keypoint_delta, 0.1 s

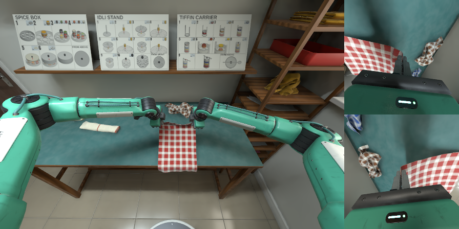R 127 533 504, -10 91 40, 4 41 -91, 3. L -64 529 511, 21 89 40, 4 -42 91, 3. Base. Head 0 42. Camera 1467, 0 67 74, 100 0 0

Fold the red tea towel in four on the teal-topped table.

R500500505500498504500502496 L500499505500502496501498504 B500500500
